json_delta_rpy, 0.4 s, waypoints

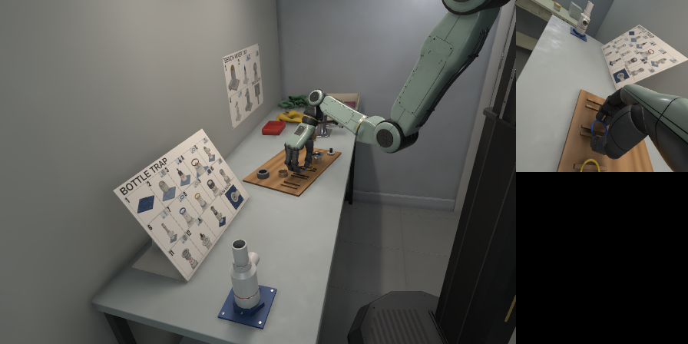R 450 -307 54, 0 0 -100, 76 65 0, 34, tips 20 30 148, 31 83 149, 8 82 149, -13 48 75. Base. Camera 487 779 617, 11 -88 -47, -99 -7 -10

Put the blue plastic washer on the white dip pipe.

{"arm": {"position": {"x": 0.1, "y": -0.2, "z": 3.0}, "rotation": {"roll": 0.1, "pitch": 0.1, "yaw": 0.0}, "grip": 0.16, "thumb": {"thumb_x": 0.0, "thumb_y": 5.9, "thumb_z": -1.0}, "index": {"index_x": -0.7, "index_y": -2.9, "index_z": -0.6}, "middle": {"middle_x": 0.0, "middle_y": -3.0, "middle_z": -0.8}, "ring": {"ring_x": 0.0, "ring_y": 0.5, "ring_z": -3.9}}}
